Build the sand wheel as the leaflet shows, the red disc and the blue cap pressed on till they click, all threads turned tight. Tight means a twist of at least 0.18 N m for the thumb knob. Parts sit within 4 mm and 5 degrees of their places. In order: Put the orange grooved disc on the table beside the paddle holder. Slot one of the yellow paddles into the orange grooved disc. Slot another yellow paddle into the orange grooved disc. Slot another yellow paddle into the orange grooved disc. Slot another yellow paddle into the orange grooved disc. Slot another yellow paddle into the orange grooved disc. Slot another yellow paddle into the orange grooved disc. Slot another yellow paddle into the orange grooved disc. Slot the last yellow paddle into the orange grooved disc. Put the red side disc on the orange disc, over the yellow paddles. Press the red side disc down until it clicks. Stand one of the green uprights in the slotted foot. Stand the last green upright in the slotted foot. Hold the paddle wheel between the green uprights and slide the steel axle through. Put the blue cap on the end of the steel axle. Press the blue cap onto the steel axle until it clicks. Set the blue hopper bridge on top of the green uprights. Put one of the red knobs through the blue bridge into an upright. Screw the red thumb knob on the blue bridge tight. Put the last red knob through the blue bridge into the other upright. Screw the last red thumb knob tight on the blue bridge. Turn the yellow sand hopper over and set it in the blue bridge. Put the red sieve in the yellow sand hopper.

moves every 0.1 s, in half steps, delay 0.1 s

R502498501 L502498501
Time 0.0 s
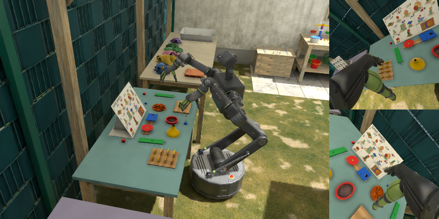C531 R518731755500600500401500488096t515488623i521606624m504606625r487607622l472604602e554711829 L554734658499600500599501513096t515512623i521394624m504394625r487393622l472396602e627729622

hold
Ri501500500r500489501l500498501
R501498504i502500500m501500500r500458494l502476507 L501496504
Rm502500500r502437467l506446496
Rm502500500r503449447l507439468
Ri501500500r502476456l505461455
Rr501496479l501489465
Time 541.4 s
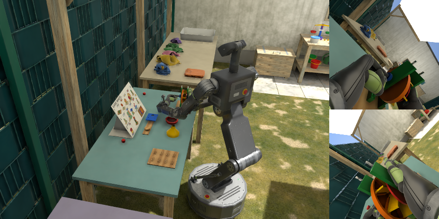C531 R549779798420496560560502580030t556603575i526643597m504653602r483645597l460623585e641768768 L540786793595497531531506405000t521456580i517452624m506456575r490460567l478462560e540769695

R488492501 Li500502499
Li500501499
L525500500
Li500500499
hold
Li500499500
Li499499500
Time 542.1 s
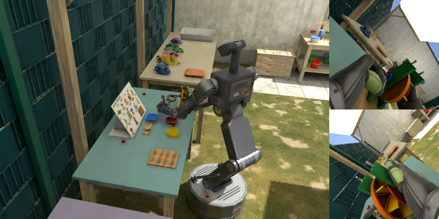C531 R549779798420496560560502580030t556603575i526643597m504653602r483645597l460623585e641768768 L540786793595497531531506405000t521456580i517452624m506456575r490460567l478462560e540769695

Li499498500
hold
Li499498500
hold
hold
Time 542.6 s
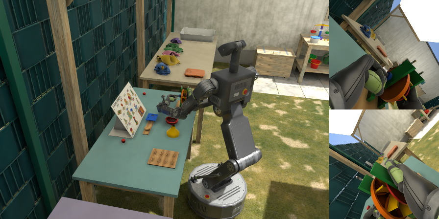C531 R549779798420496560560502580030t556603575i526643597m504653602r483645597l460623585e641768768 L540786793595497531531506405000t521456580i517450625m506456575r490460567l478462560e540769695

Li499499500
hold
Li499498500
hold
hold
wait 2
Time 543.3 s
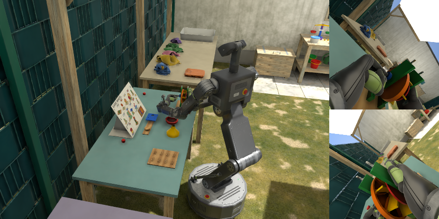C531 R549779798420496560560502580030t556603575i526643597m504653602r483645597l460623585e641768768 L540786793595497531531506405000t521456580i517449625m506456575r490460567l478462560e540769695

hold
hold
hold
hold
hold
hold
Li500500499
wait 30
L527502499
Li500500499
L529502499
L529502499
L528502497
L530502496
Li500501499
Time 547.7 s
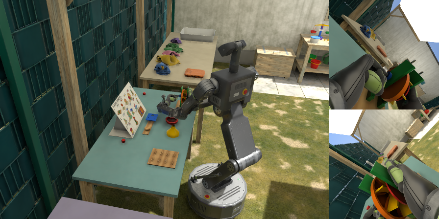C531 R549779798420497560560502580030t556603575i526643597m504653602r483645597l460623585e641768768 L541786793595497532532506405000t521456580i517449625m506456575r490460567l478462560e541769694

hold
hold
Li500502499
Li500502499
Li500502499
hold
hold
Li500503499
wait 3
Li500503498
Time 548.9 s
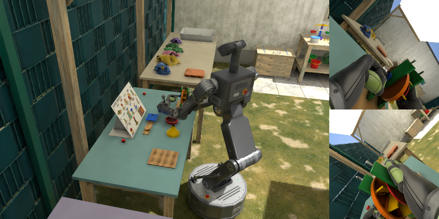C531 R549779798420497560560502580030t556603575i526643597m504653602r483645597l460623585e642768768 L541786793595497532532506405000t521456580i517448626m506456575r490460567l478462560e541769694

hold
hold
Li501504498
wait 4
Li500504498
hold
hold
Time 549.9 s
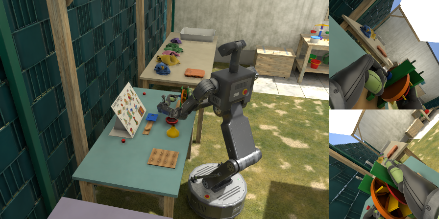C531 R549779798420497560560502580030t556603575i526643597m504653602r483645597l460623585e642768768 L541786793595497532532506405000t521456580i517449625m506456575r490460567l478462560e541769694

hold
hold
hold
hold
hold
Li500503498
hold
hold
hold
Li500503499
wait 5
R488492501 L527502499
R490492501 L525502500
R492494500 L521500501
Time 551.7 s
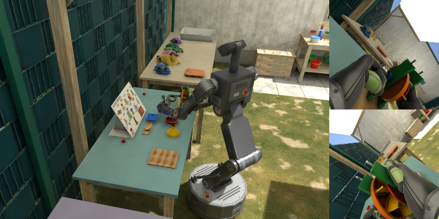C531 R549779798420497560560502580030t556603575i526643597m504653602r483645597l460623585e642768768 L541786793595497532532506405000t521456580i517449625m506456575r490460567l478462560e541769694

R494494500 L519500501
R496496499 L515500500
R498496499 L512498499
R499496498 L508498500
R501496498 L506498500i500499500
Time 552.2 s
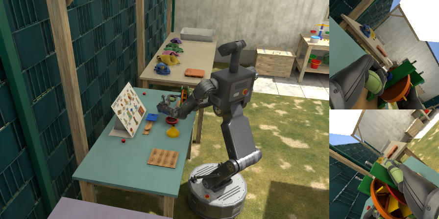C531 R550779798420496560560503580030t556603575i526643597m504653602r483645597l460623585e642768768 L541786793595497531531506405000t521456580i517452625m506456575r490460567l478462560e540769695

R504498499 L504498501
R506498498 L500496500
R508498498 L498496501i499497501
Li499496501
R506498498 L499498498i500498501
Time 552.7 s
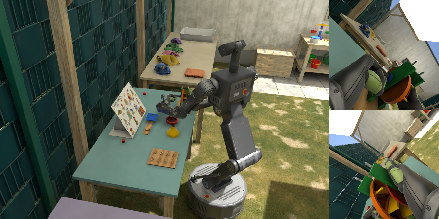C531 R550779798420495560560503580030t556603575i526643597m504653602r483645597l460623585e643769768 L540786793595497530530506405000t521456580i517453624m506456575r490460567l478462560e540768696

R512498497 L493498498i500499500
R518498497 L485498498i500499500
R528500495496496501500 L483498498i500501500
R537502490490490503500 L485498498i500502500
R546506486483482507500
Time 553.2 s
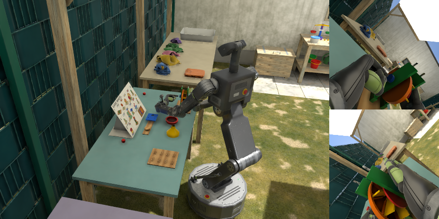C531 R554779797420496560559504580030t556603575i526643597m504653602r483645597l460623585e646770768 L537786793595497530530506405000t521456580i517451625m506456575r490460567l478462560e538766698

R549508483473472509500e582500536 L500496500i500501500
R551510480466464511500 Li500499500
R549510481464462512500
R547510481464464512500
R541510483468466511500
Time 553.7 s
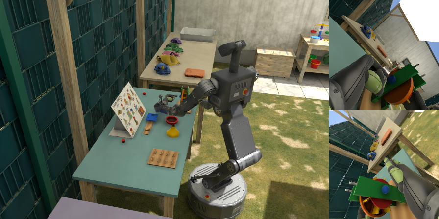C531 R566783792407501536535531589030t556603575i526643597m504653602r483645597l460623585e669769777 L536786793596497529530506405000t521456580i517453624m506456575r490460567l478462560e538765698

R531508485475474509500 L501498498
R522506490483482507500
R511502495
hold
hold
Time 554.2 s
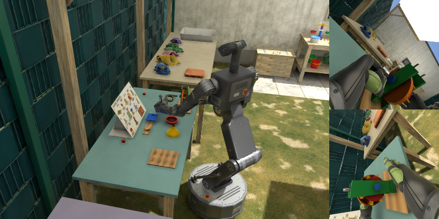C531 R573785788401500516514550585030t556603575i526643597m504653602r483645597l460623585e685764782 L536786793596497529530506405000t521456580i517453624m506456575r490460567l478462560e538765698

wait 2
Rt503499500i500499501
Rt519481511i499491510m501494506r500491508l500499501
Rt521453530i499481518m502480516r502454523l502478515
Rt500424544i498472521m502463521r505410506l511437514
Rt456410540i498473517m501462516r507410466l517421485
